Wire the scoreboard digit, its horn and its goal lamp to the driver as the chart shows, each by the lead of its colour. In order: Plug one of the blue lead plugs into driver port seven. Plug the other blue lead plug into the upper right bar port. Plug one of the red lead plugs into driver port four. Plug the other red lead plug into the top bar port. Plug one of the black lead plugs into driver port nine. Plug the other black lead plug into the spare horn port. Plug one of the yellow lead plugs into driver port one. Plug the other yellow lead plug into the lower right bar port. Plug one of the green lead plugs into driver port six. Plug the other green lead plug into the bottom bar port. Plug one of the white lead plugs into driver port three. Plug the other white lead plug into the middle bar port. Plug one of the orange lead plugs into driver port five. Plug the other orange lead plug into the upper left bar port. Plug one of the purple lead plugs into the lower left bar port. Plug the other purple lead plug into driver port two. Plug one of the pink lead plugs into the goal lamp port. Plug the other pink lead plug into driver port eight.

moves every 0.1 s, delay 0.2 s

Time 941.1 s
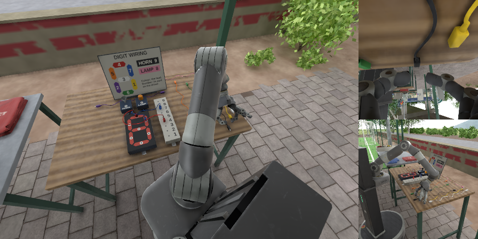C553 R582685374525570433596489524025t500475658i530625657m500523660r470625657e530571355 E459553

hold
R500501499
R501505498
R502508496
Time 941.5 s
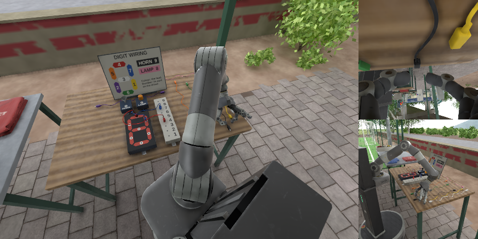C553 R582685374525570433596489524025t500475658i530625657m500523660r470625657e530571355 E459553

R502511496500501501500
R502512497
R502511498
R501509498
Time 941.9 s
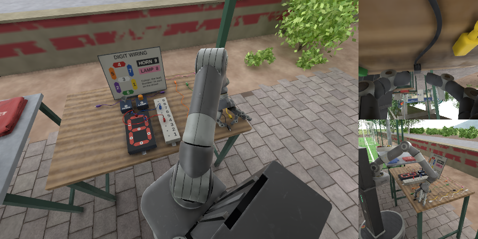C553 R583690372523570433597490523025t500475658i530625657m500523660r470625657e531573357 E459553

hold
hold
R500502500t500502500m500496500
Rt500503500m500495500
